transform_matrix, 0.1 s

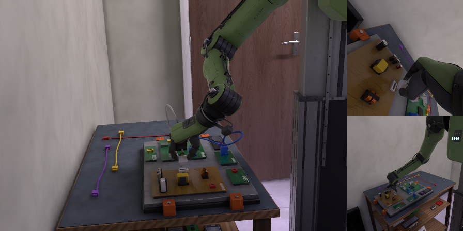R 214 -509 859, -40 -10 -91, 14 -99 5, 10, tips 15 31 124, 15 66 125, 7 45 63, -11 43 56. Base. Camera 1229 -405 1271, -96 -12 -27, -11 99 -5
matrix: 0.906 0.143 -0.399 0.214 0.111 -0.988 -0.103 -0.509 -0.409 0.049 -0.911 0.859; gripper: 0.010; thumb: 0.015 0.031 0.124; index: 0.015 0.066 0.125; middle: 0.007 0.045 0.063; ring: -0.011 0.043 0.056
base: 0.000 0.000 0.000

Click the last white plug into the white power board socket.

matrix: 0.911 0.151 -0.384 0.214 0.124 -0.988 -0.095 -0.509 -0.394 0.039 -0.918 0.854; gripper: 0.000; thumb: 0.016 0.041 0.121; index: 0.017 0.056 0.123; ring: -0.010 0.043 0.056
